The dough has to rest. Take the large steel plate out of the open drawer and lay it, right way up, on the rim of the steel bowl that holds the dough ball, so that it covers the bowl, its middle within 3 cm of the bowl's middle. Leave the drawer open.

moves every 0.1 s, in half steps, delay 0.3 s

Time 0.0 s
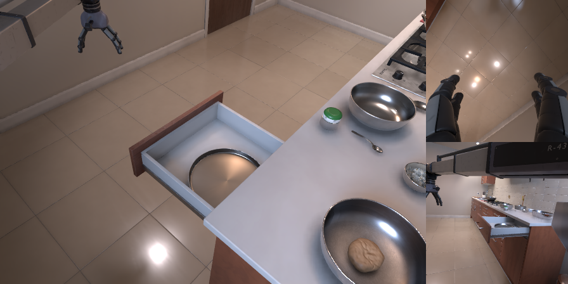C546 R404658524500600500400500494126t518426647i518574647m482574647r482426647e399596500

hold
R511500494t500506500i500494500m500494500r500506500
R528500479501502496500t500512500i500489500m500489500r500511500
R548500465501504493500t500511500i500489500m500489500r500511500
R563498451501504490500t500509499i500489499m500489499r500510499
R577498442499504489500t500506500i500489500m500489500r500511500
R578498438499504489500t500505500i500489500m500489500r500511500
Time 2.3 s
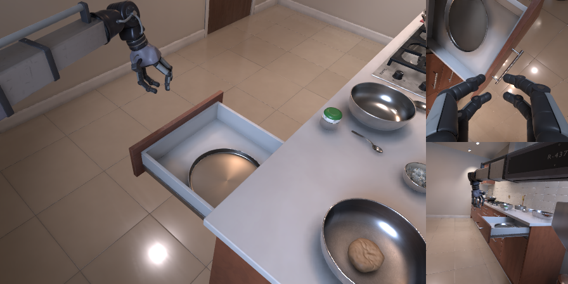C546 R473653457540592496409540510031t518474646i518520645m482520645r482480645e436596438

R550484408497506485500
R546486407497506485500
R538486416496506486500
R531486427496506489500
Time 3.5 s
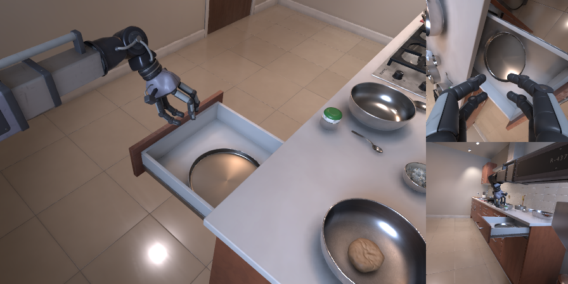C546 R494646419558581489421559516036t518474647i518526647m482526647r482474647e442596406

R499512502e500512503
R500522500e502522501
R501534498e502532501
R500542500e502540501
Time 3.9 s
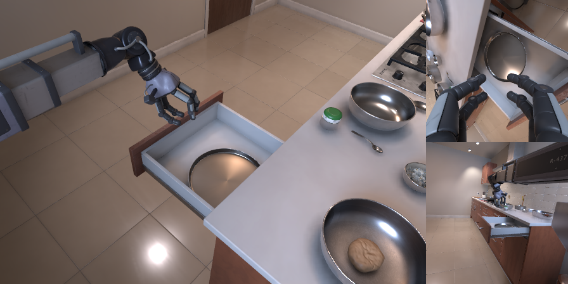C546 R493647419558580489421560516036t518474647i518526647m482526647r482474647e442597406

R500550500e504544501
R500558500e508544499
R500558500e507544501
R500552500e503544503
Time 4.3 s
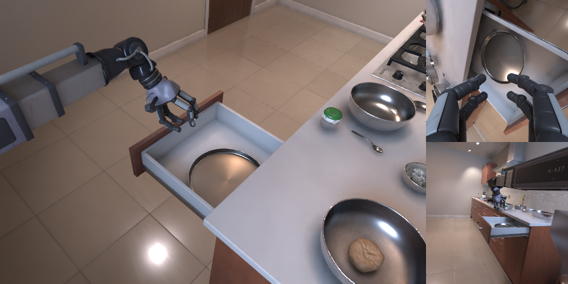C546 R493655419558581489421559516036t518474647i518526647m482526647r482474647e442606406

R500554500e502544501
R499552502e502544501
R499554502e502544501
R500552500e502544501
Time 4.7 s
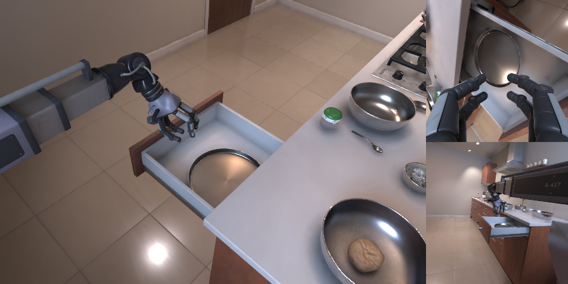C546 R494666419557582489420558516036t518474647i518526647m482526647r482474647e443616406

R500554500e503544500
R500554500e502544501
R500554500e502544501
R500552500e502544501
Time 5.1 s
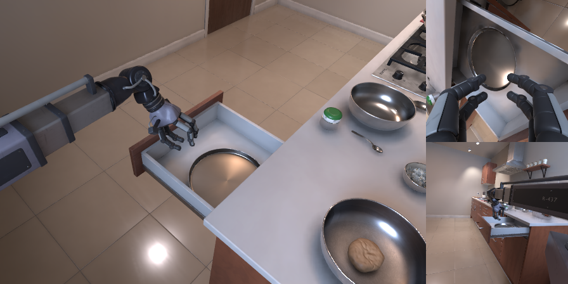C546 R493676419557582489420558516036t518474647i518526647m482526647r482474647e443626406

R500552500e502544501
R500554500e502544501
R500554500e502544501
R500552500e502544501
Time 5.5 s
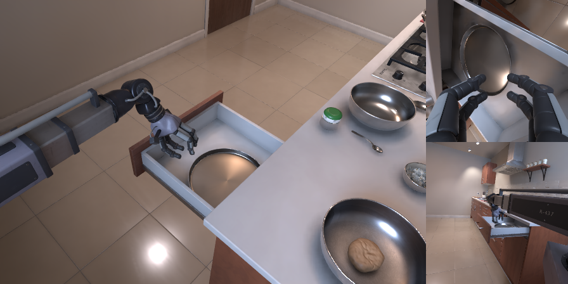C546 R493686419557581489420558516036t518474647i518526647m482526647r482474647e443636406

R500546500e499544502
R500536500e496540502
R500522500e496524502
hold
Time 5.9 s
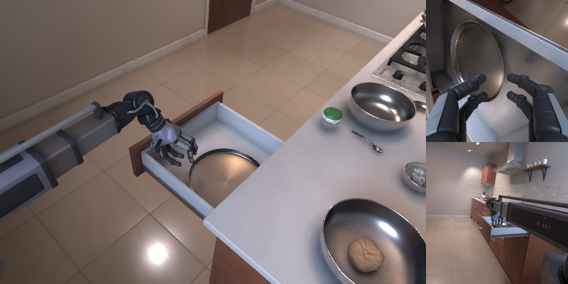C546 R494696419557581489420559516036t518474647i518526647m482526647r482474647e443646406

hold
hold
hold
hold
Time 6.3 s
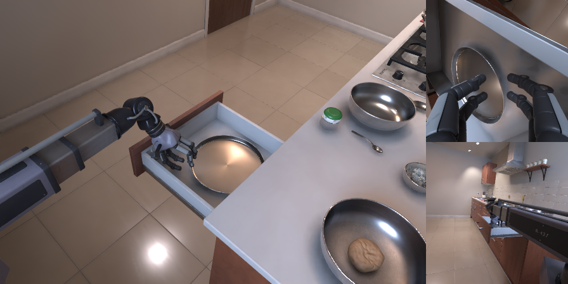C546 R494699419558580489421560516036t518474647i518526647m482526647r482474647e442649406

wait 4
R502502504499492502500
R503502508500484503500
R505504510500476503500
R504504511500472503500
R502504513500472503500
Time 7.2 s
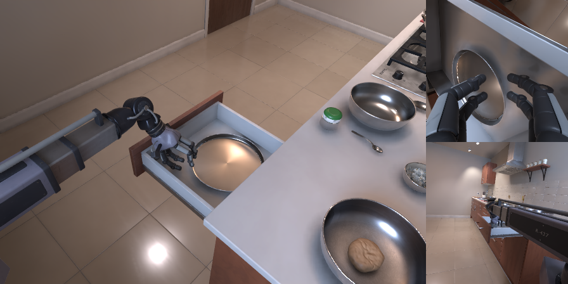C546 R494699419558581491420559512036t518474647i518526647m482526647r482474647e443649405

R502504513500472503500
R501504508500476503500
R500502506500484503500
R499500504502492501500
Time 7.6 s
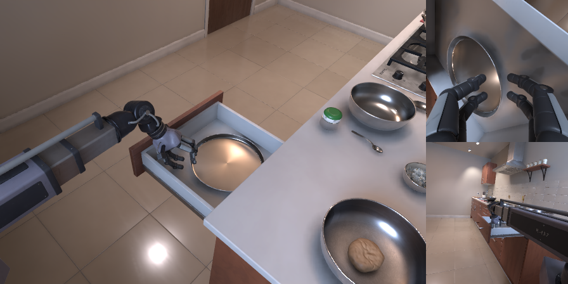C546 R494700422557582502418557496036t518474647i518526647m482526647r482474647e444649401

R499500502
hold
hold
hold
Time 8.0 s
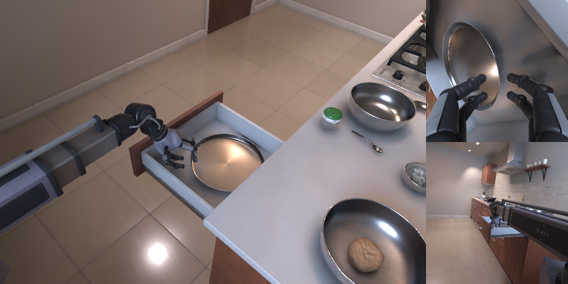C546 R494700424555583508418556488036t518474647i518526647m482526647r482474647e444649399

R500496500
R500490500
hold
hold
hold
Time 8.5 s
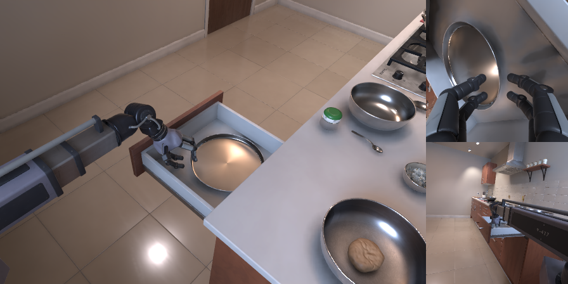C546 R494699424555583509418556488036t518474647i518526647m482526647r482474647e444648399

hold
R503504500499500504500t500504500i500496500m500496500r500503500
R507508501498498509500t500505500i500495500m500495500r500505500
R510514501498498514500t500505500i500495500m500495500r500505500
R510520501497500519500t500505500i500495500m500495500r500505500
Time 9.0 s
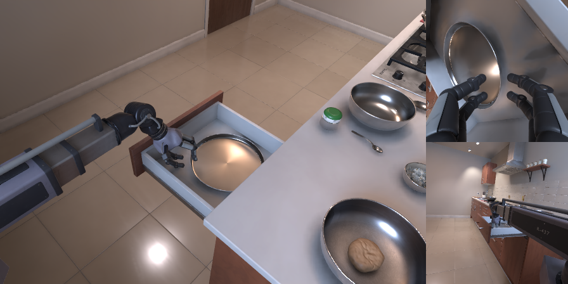C546 R495699424554583508417555488035t518475647i518525647m482525647r482474647e445648399

R510522501496500523500t500505500i500495500m500495500r500505500
R509522502496500523500t500505500i500495500m500495500r500505500
R510518501497500521500t500505500i500495500m500495500r500505500
R510514501497500519500t500505500i500495500m500495500r500505500
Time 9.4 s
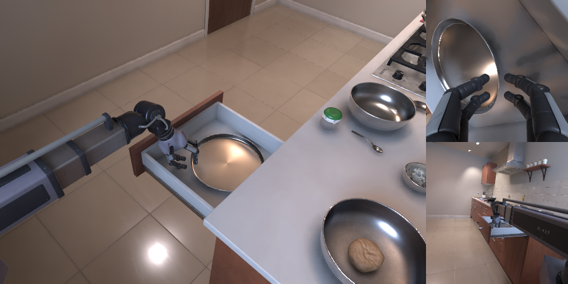C546 R496703424543590507411543486022t518482647i518519647m482519647r482480647e453648401

R507510501497500516500t500505500i500495500m500495500r500505500
R504506501498500511500t500505500i500494500m500494500r500505500
Rt500505500i500494500m500494500r500505500
Rt500505500i500494500m500494500r500505500
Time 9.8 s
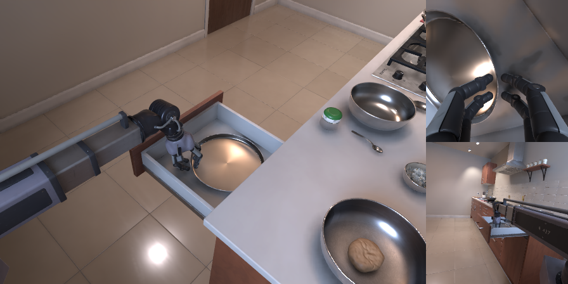C546 R498706424530595504406530485010t518488647i518513647m482513647r482486647e462648403

Rt500500499i500494500m500494500r500505500
Ri500498500r500503500
Rt500515493i500480490m500481490r500520490
Rt500529484i500464475m500465475r500537475
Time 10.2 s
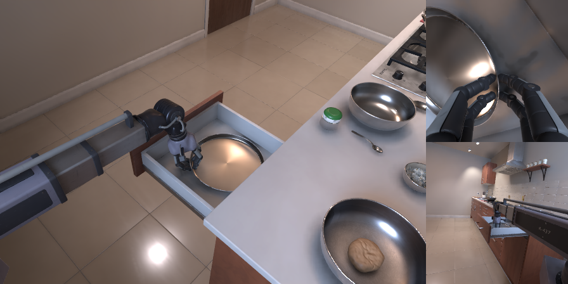C546 R498707424528596504405528485002t518490647i518508648m482507648r482490648e463648404

Rt500530482i500462471m500463471r500540470
Rt500527483i500463472m500464473r500537473
R499498502t500531479i500458465m500459466r500541467
R492496506501500496500t501533476i500455461m500456461r500544462
R487494510502500491500
R489496506r500545462
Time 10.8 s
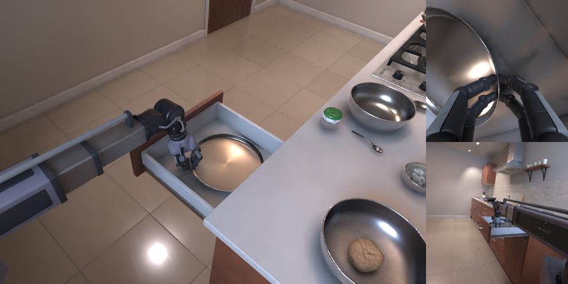C546 R498707424528596504405528485000t518494646i518506646m482505646r482493646e463648404

Rt500533477m500457462
hold
hold
R499498502
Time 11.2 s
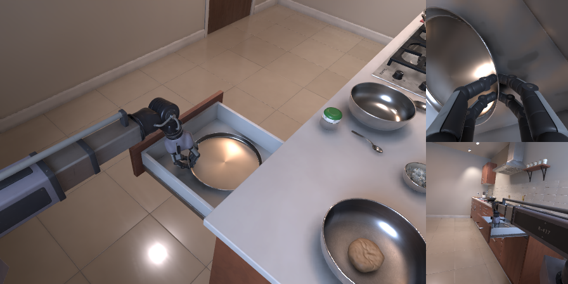C546 R496706425531595505406531485000t518494646i518506646m482505646r482493646e460648405

R499494502501500498500
R500484500e497486497
R500472500e498474499
R500462500e498462499
R498452499e496458499
R498446499e493456496
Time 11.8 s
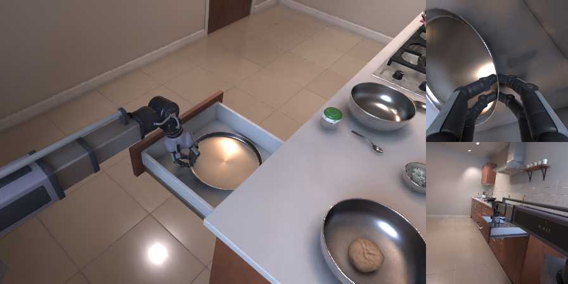C546 R496703426531595505406532485000t518494646i518506646m482504646r482493646e459645405

R500442500e493456499
R500442500m500458464r500546460e494456500
R500442500e496456499
R500442500e496456499
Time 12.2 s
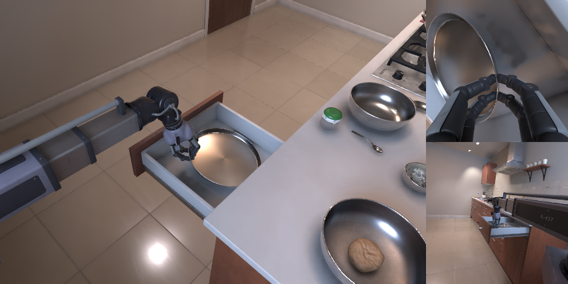C546 R496693426532594505407533485000t518493646i518505646m482504645r482492647e459635404

R500444500e496456499
R498444499t501535475i500457463m500459465e496456499
R498440499e494456498
R500440500500500500500e496456499
